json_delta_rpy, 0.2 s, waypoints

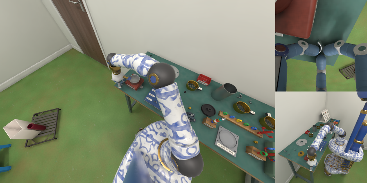R 251 544 4, -1 0 -100, -96 27 1, 10, tips 0 -13 132, 12 6 133, -11 7 133. Base. Camera -6 189 626, 40 28 -87, 58 -82 0

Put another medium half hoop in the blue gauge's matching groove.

{"arm": {"position": {"x": -0.1, "y": 0.0, "z": 0.0}, "grip": 0.01, "thumb": {"thumb_x": 0.0, "thumb_y": 4.0, "thumb_z": 0.0}, "index": {"index_x": -4.5, "index_y": -2.0, "index_z": 0.0}, "middle": {"middle_x": 4.0, "middle_y": -3.0, "middle_z": 0.0}}, "base": {"forward": -0.1, "left": 0.0, "turn_left": 0.0}}
